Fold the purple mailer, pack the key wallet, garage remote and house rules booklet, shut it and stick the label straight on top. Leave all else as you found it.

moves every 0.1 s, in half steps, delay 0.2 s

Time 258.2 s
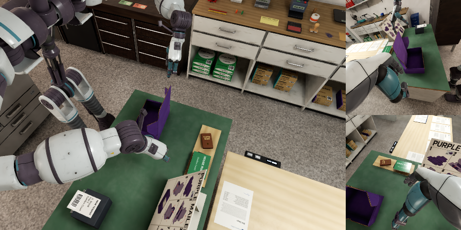C554 R480707361474583549585544470119t521486652i530630653m506630654e365641298 L499704480477597508487489599057t525473646i523377654m506414634e464643604

Lt500512489i501496495m501484494
Lt499503496
Lt499501498m500493497
hold
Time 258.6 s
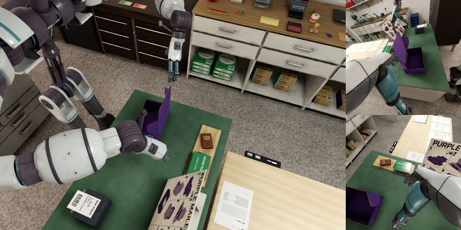C554 R480707361474583549585544470119t521486652i530630653m506630654e365641298 L499704480477597508487489599119t522543632i529342632m506346635e464643604

hold
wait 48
R516506509494486498500t500506501i500495501m500497500
R534512518491472495500m500495500
R546516523490464494500i500496501m500495500
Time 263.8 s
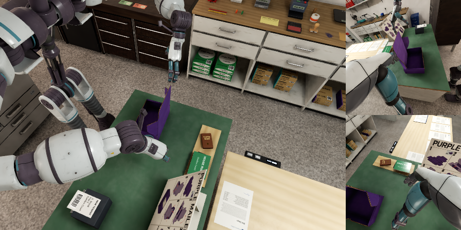C554 R480707361474583549585544470119t521486652i530630653m506630654e365641298 L499704480477597508487489599119t521544630i530341630m506340632e464643604

R544516522490464494500m500496500
R542516522490464494500m500498500e561504515
R539516522490466494500
R542514522491466492500
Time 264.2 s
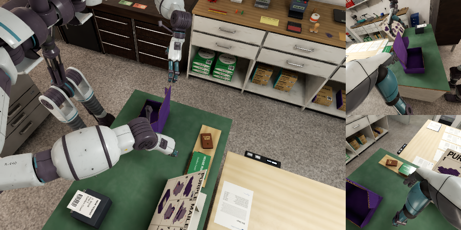C554 R488710365467587537591539487112t521492653i530625655m506625654e376643301 L499704480477597508487489599119t521544630i530341630m506340632e464643604

R542514522491464492500
R540518524492464491500
R540520524492466491500
R540518524492466488500
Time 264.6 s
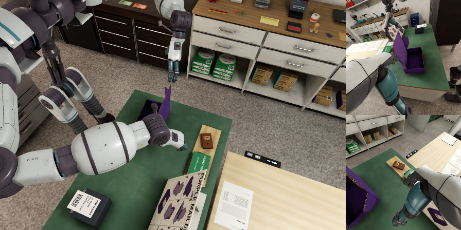C554 R496713369464591521593535509112t521492653i530625655m506624654e388644305 L499704480477597508487489599119t521544630i530341630m506340632e464644604

R539514522492464488500
R539516522493464489500e542506522
R540516524496464489500e543506523
R542516522496466489500
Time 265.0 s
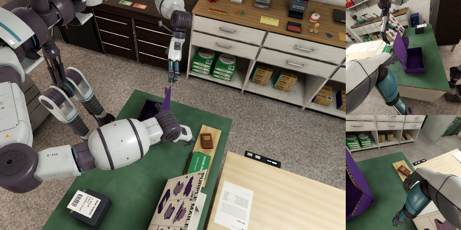C554 R505717373467594507590529531112t521492653i530625655m506624654e398647309 L499704480477597508487489599119t521544630i530341630m506340632e464644604

R540520521495466488500
R539518522496466486500
R539516522498464487500
R539518522498464487500
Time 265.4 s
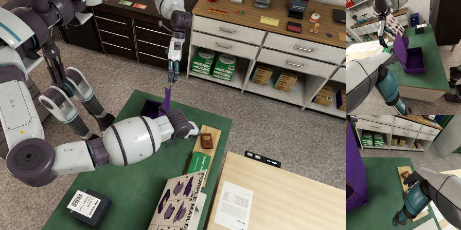C554 R514721377474596497582524552112t521492653i530625655m506624654e406649314 L499704480477597508487489599119t521544630i530341630m506340632e464644604

R539518522498464487500
R539518522500466487500e535514527
R540516521500466487500
R540518521500466487500
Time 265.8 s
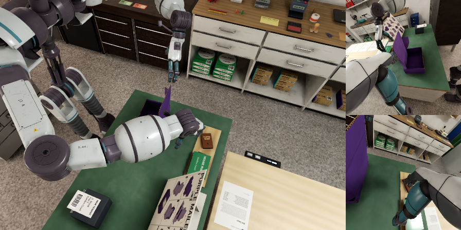C554 R522725382485598489567518572112t521492653i530625655m506624654e414653320 L499704480477597508487489599119t521544630i530341630m506340632e464643604

R540518521502464488500
R537520521502464488500
R540518521503466487500
R538518520503466487500
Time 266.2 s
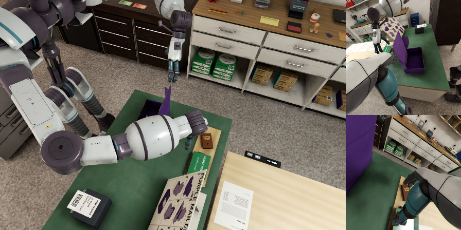C554 R531729386496599488548513587112t521492653i530625655m506624654e421657326 L499704480477597508487489599119t521544630i530341630m506340632e464643604

R538520520505464488500
R541518519505464488500e538516545
R541520519505466488500e541514551
R541518519506466490500e543514555
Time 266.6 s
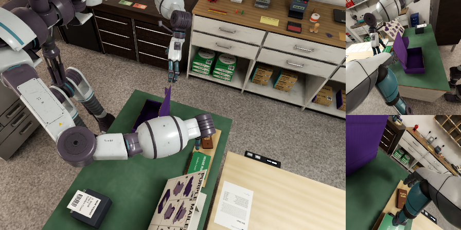C554 R540732390507599491525506597112t521492653i530625655m506624654e428663335 L499704480477597508487489599119t521544630i530341630m506340632e464643604

R537516518506468490500
R524512512504480493500
R510502503500492497500
hold
